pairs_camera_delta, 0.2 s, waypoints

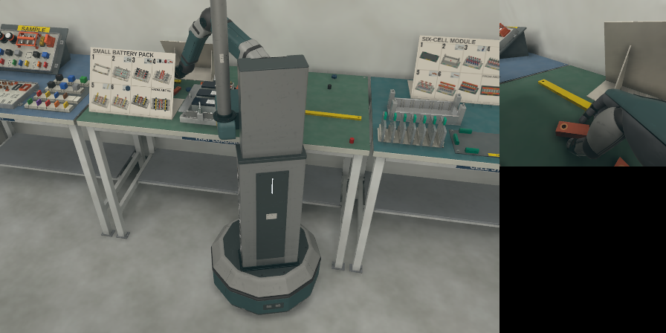R -444 -423 2279, -57 67 47, -9 -62 78, 20, tips 15 22 124, 15 71 126, 6 43 74. Base. Camera 1947, -1 -78 -63

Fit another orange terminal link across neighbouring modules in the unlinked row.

position x=+0 y=+1 z=+2 rotation rx=+0.1 ry=+0.2 rz=+0.8 grip=-10 thumb thumb_x=+0 thumb_y=+9 thumb_z=-2 index index_x=+1 index_y=-9 index_z=-2 middle middle_x=+0 middle_y=+0 middle_z=-1 | base forward=+0 left=+0 turn_left=+0.0
